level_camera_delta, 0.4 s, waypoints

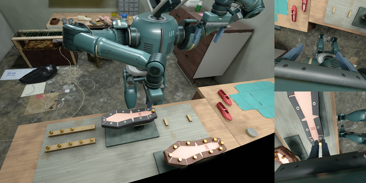R 83 461 356, 1 100 -1, -22 1 98, 10. L 357 280 623, 0 100 0, -98 0 -22, 110. Base. Camera 1541, 5 73 68, 100 -7 0

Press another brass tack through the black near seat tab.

R500515500500500500490 L500500500 B500500500
